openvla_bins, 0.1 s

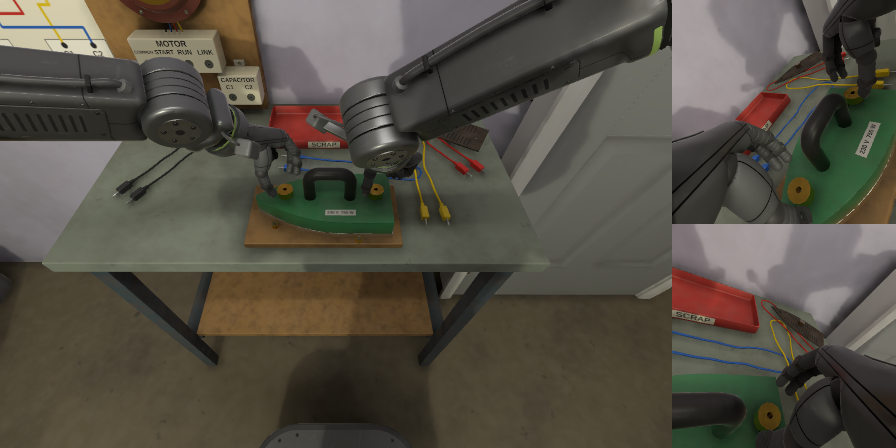R 66 -73 507, -13 53 84, 60 -64 49, 45, tips 12 10 105, 20 68 106, 5 68 106, -8 34 55, -18 32 50. L -86 -72 507, 15 67 73, -48 69 -54, 45, tips 13 -10 104, 20 -68 105, 5 -68 105, -8 -34 55, -18 -32 50. Base. Head 0 52. Camera 453, 0 -61 -79

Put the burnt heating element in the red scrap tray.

130 122 126 128 122 109 143 128 128 128 128 128 128 128 128 128 128 128 128 128 128 128 118 124 122 132 130 117 143 128 128 128 128 128 128 128 128 128 128 128 128 128 128 128 128 128 128 128 128
